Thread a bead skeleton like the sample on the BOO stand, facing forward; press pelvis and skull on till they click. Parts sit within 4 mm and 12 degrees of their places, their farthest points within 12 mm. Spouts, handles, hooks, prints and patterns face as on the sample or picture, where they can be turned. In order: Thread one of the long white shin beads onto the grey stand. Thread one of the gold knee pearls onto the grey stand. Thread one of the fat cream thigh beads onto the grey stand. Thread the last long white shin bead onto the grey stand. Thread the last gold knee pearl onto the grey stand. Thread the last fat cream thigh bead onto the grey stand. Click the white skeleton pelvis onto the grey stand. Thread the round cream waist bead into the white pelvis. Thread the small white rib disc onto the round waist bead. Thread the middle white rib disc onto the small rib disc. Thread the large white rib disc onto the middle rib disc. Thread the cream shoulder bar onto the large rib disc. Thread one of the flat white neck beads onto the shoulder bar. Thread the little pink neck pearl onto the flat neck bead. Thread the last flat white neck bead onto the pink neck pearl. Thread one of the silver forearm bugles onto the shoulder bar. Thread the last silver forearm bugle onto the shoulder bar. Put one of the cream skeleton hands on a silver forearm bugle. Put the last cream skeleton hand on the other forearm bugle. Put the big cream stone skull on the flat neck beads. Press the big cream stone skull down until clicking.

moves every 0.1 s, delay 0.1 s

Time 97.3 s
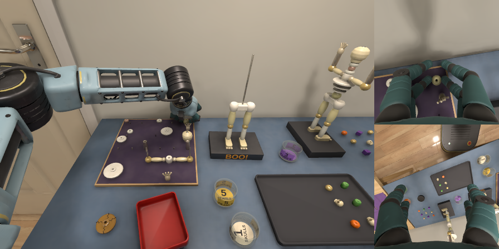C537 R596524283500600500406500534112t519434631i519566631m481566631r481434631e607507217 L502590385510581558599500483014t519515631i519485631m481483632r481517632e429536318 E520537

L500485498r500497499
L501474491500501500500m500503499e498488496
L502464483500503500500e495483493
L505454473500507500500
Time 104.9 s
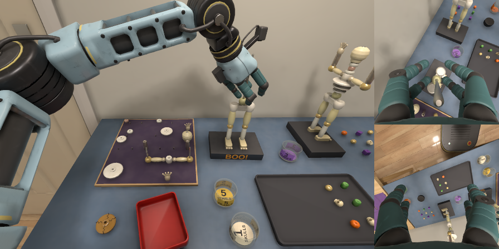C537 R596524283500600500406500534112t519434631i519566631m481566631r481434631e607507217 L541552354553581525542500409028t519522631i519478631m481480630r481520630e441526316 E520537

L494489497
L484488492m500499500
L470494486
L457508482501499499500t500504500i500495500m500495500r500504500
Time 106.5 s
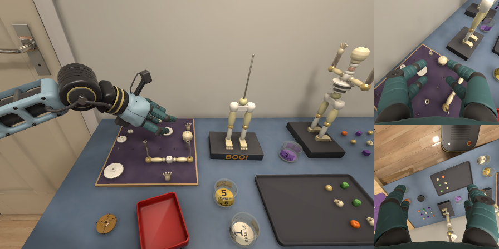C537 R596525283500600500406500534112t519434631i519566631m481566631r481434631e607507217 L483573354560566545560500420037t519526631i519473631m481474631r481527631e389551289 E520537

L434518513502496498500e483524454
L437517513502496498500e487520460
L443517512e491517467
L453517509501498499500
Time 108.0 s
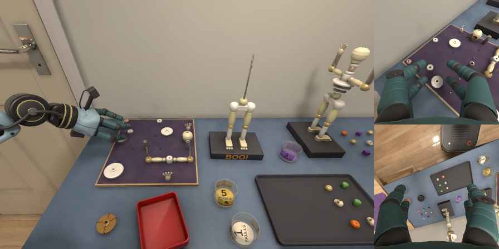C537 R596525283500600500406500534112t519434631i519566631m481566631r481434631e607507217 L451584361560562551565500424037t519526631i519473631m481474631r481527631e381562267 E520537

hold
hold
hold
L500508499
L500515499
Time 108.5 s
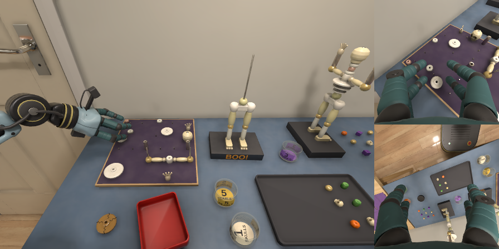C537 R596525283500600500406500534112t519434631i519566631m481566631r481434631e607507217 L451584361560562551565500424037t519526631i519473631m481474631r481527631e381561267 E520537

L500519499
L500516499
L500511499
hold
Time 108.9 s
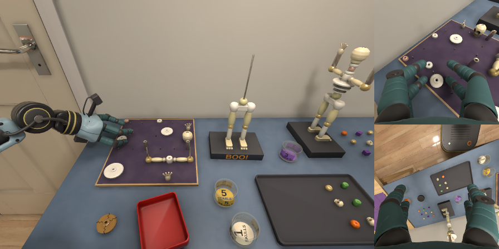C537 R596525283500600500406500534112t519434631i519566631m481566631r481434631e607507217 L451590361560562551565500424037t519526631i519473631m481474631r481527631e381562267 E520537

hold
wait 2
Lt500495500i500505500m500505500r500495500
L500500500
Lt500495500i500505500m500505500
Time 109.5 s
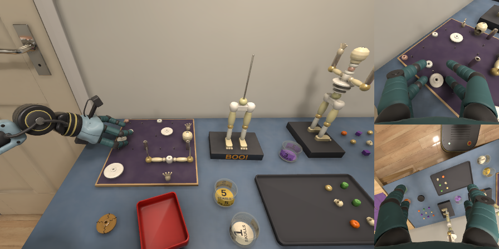C537 R596525283500600500406500534112t519434631i519566631m481566631r481434631e607507217 L451590361560562551565500424033t519524631i519475631m481475631r481526631e380562267 E520537

Lt500498500i500504499m500504499r500495499
Lt500496499i500507498m500507498r500490498
Lt500496499i500507498m500507498
Lr500491498
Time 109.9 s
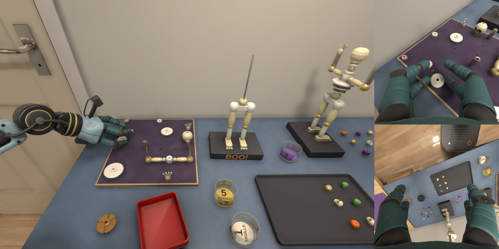C537 R596525283500600500406500534112t519434631i519566631m481566631r481434631e607507217 L451590361560562551565500424022t519519630i519481630m481480630r481523631e381561267 E520537

L499498500t500502501i500497501m500498501r500497500
L499493500r500497500
L501486500r500496500
L511475498
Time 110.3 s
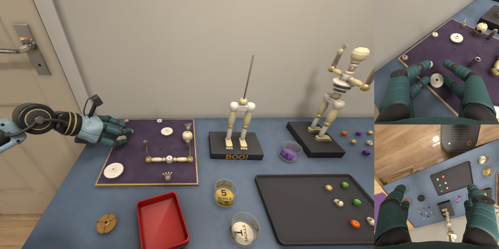C537 R596525283500600500406500534112t519434631i519566631m481566631r481434631e607507217 L451590361560562551565500424023t519520631i519481630m481478631r481522631e381561267 E520537

L523466497500501499500
L537460496500502499500m500501500
L547457496500503500500
L553456495501504500500m500502500r500498499
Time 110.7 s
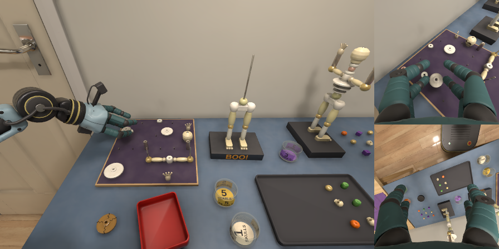C537 R596525283500600500406500534112t519434631i519566631m481566631r481434631e607507217 L459579361561562550564500423024t519520631i519480631m481477631r481521631e381560271 E520537

L556455494501505500500
L557455494501505499500m500503500
L558455494500506499500
L558455494500506499500m500503499e527470542
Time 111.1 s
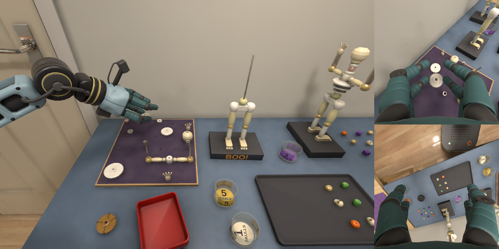C537 R596525283500600500406500534112t519434631i519566631m481566631r481434631e607507217 L476566359563562547560500420025t519520631i519480631m481478632r481521631e385553283 E520537

L557455494500506500500m500503499
L557455494501506500500m500504499
L557455494501506500500
L557455494501506499500
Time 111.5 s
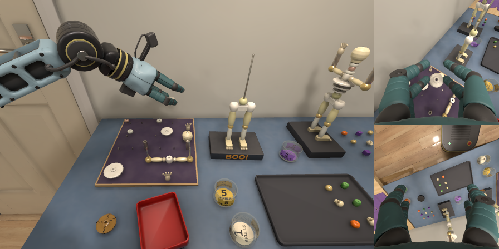C537 R596524283500600500406500534112t519434631i519566631m481566631r481434631e607507217 L492553358565562543555500417025t519520631i519480631m481478632r481521631e394544296 E520537

L557455494501506499500
L557455494500506499500
L557455494500506499500m500504499e549467521
L557455494500506499500e552467517
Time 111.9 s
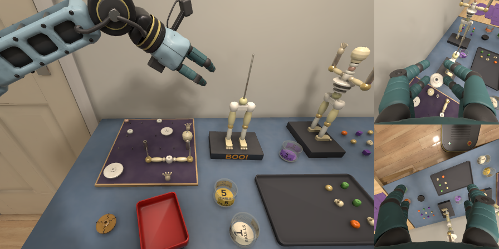C537 R596524283500600500406500534112t519434631i519566631m481566631r481434631e607507217 L513537356569562538549500413025t519520631i519480631m481479632r481521631e408533306 E520537

L556456494501505499500
L553458494501504499500r500497499
L548464495501503499500m500504498
L538476496
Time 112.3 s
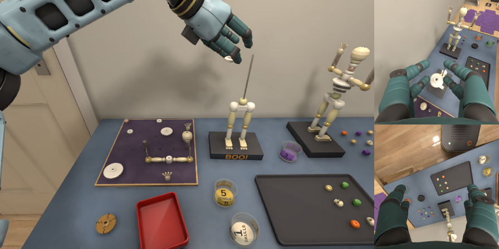C537 R596525283500600500406500534112t519434631i519566631m481566631r481434631e607507217 L530524355571562534544499410025t519520631i519480631m481479631r481521631e425523311 E520537

L528487497
L516495498r500496499
hold
hold
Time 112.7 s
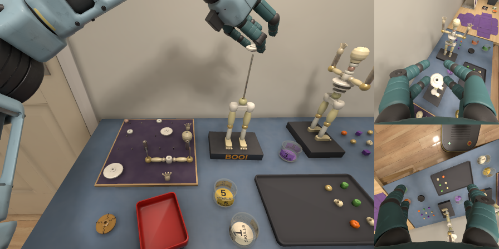C537 R596525283500600500406500534112t519434631i519566631m481566631r481434631e607507217 L539519354571562533543500410025t519520631i519480631m481480631r481522631e435519312 E520537

L500500499m500503500
Lr500495499
hold
hold
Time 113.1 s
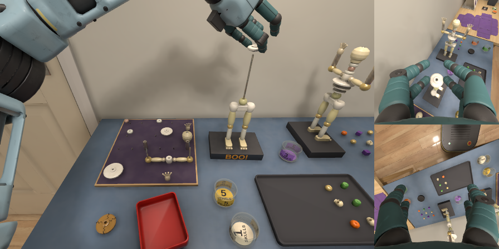C537 R596525283500600500406500534112t519434631i519566631m481566631r481434631e607507217 L540519354571561534543500410025t519520631i519480631m481479631r481521631e436519312 E520537

hold
L498500499
hold
hold
hold
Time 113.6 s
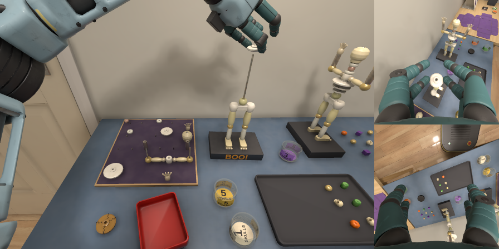C537 R596525283500600500406500534112t519434631i519566631m481566631r481434631e607507217 L540519354572561534543500410025t519520631i519480631m481479631r481521631e435519312 E520537

L499500499
L499501499m500505499
L499503499
L499505499
L499507500
L499508499
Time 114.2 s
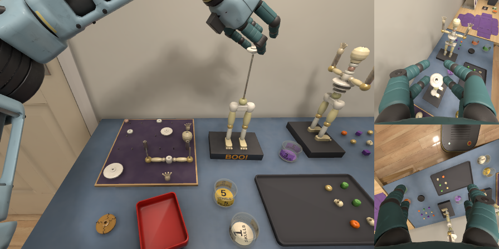C537 R596525283500600500406500534112t519434631i519566631m481566631r481434631e607507217 L540520354572561534543500410025t519520631i519480631m481479631r481521631e435519312 E520537

L499512499
L499517499
L499526499m500505498
L499534499e490510503
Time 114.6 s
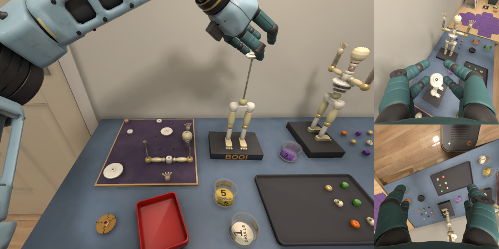C537 R596525283500600500406500534112t519434631i519566631m481566631r481434631e607507217 L540523354572561534543500410025t519520631i519480631m481479631r481521631e434521312 E520537

L499541499
L499545499
L498543499
L498538499
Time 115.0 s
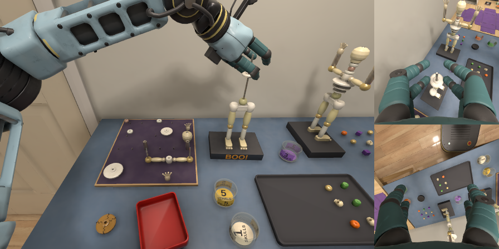C537 R596525283500600500406500534112t519434631i519566631m481566631r481434631e607507217 L540536354572561534543500410025t519520631i519480631m481479631r481521631e430524313 E520537

L498530499r500495499
L499521499m500504499
L499513499
hold
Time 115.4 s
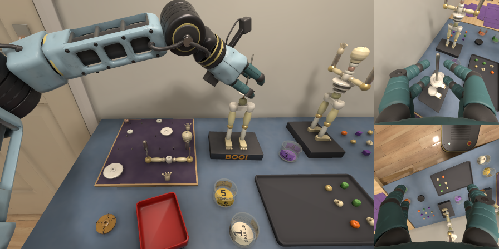C537 R596525283500600500406500534112t519434631i519566631m481566631r481434631e607507217 L539546354572561534543500410025t519520631i519480631m481480631r481521631e428528314 E520537

hold
hold
Lm500504500r500494499
hold
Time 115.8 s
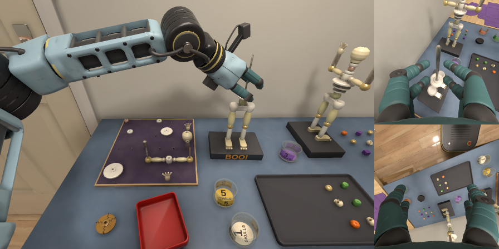C537 R596525283500600500406500534112t519434631i519566631m481566631r481434631e607507217 L539548354572561534543500410025t519520631i519480631m481480631r481521631e427529315 E520537

Lt500506500i500494500m500497500r500501499
Lm500496499r500502499
L499499499m500496499r500503499
Li500497500m500496500r500503499
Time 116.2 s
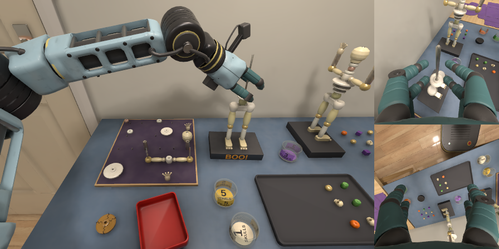C537 R596525283500600500406500534112t519434631i519566631m481566631r481434631e607507217 L539548354572561534543500410030t519523631i519477631m481478631r481522631e428529315 E520537

L496498498r500504500
L489497495
L477501492t500505500i500495500m500494500r500507501
L464510489
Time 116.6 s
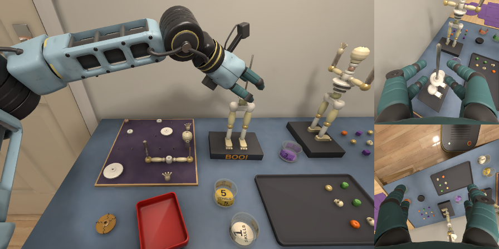C537 R596525283500600500406500534112t519434631i519566631m481566631r481434631e607507217 L538548353572561534543500410037t519526631i519474631m481474631r481526631e427529314 E520537

L453521489e456516485
L445530491500501501500e450522480
L441535496
L440538502
